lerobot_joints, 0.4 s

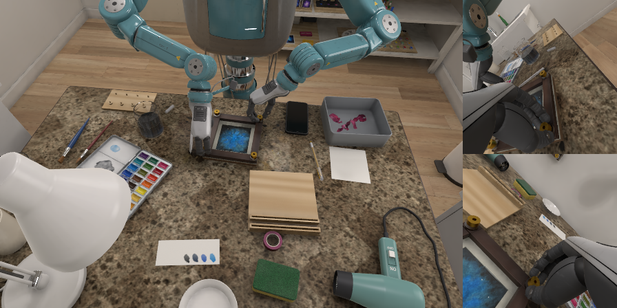R joints 77 16 -91 82 33 -69 77, 587 -38 47, 0 0 -100, 100 2 0, 12, tips 15 32 124, 24 59 126, 6 59 126. L joints 50 44 -60 110 66 -58 -16, 441 111 48, -1 0 -100, -36 93 0, 12, tips 16 -33 125, 24 -60 125, 6 -60 126. Torso joints 268. Base. Camera 1071 98 672, -60 -8 -80, -12 99 0
{"right_j1.pos": 77.4, "right_j2.pos": 16.3, "right_j3.pos": -90.6, "right_j4.pos": 82.2, "right_j5.pos": 33.4, "right_j6.pos": -68.6, "right_j7.pos": 76.6, "right_grip.pos": 13, "right_thumb_x.pos": 15.3, "right_thumb_y.pos": 31.6, "right_thumb_z.pos": 124.2, "right_index_x.pos": 24.2, "right_index_y.pos": 59.4, "right_index_z.pos": 125.7, "right_middle_x.pos": 6.0, "right_middle_y.pos": 58.7, "right_middle_z.pos": 125.5, "left_j1.pos": 49.9, "left_j2.pos": 43.7, "left_j3.pos": -59.6, "left_j4.pos": 110.1, "left_j5.pos": 65.8, "left_j6.pos": -58.3, "left_j7.pos": -15.5, "left_grip.pos": 12, "left_thumb_x.pos": 15.6, "left_thumb_y.pos": -33.0, "left_thumb_z.pos": 124.6, "left_index_x.pos": 24.3, "left_index_y.pos": -60.0, "left_index_z.pos": 125.2, "left_middle_x.pos": 6.2, "left_middle_y.pos": -59.6, "left_middle_z.pos": 125.9, "t1.pos": 268.4, "forward.pos": 0.0, "left.pos": 0.0, "turn_left.pos": 0.0}

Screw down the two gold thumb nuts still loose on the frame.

{"right_j1.pos": 76.4, "right_j2.pos": 13.2, "right_j3.pos": -89.5, "right_j4.pos": 79.9, "right_j5.pos": 31.4, "right_j6.pos": -74.6, "right_j7.pos": 83.4, "right_grip.pos": 0, "right_thumb_x.pos": 17.1, "right_thumb_y.pos": 50.2, "right_thumb_z.pos": 117.4, "right_index_x.pos": 22.2, "right_index_y.pos": 48.5, "right_index_z.pos": 122.0, "right_middle_x.pos": 6.1, "right_middle_y.pos": 49.2, "right_middle_z.pos": 121.1, "left_j1.pos": 51.9, "left_j2.pos": 43.2, "left_j3.pos": -60.4, "left_j4.pos": 106.3, "left_j5.pos": 73.9, "left_j6.pos": -59.5, "left_j7.pos": -27.9, "left_grip.pos": 0, "left_thumb_x.pos": 16.2, "left_thumb_y.pos": -46.9, "left_thumb_z.pos": 120.5, "left_index_x.pos": 22.4, "left_index_y.pos": -53.4, "left_index_z.pos": 123.6, "left_middle_x.pos": 6.2, "left_middle_y.pos": -51.8, "left_middle_z.pos": 122.8, "t1.pos": 268.4, "forward.pos": 0.1, "left.pos": -0.2, "turn_left.pos": 0.0}
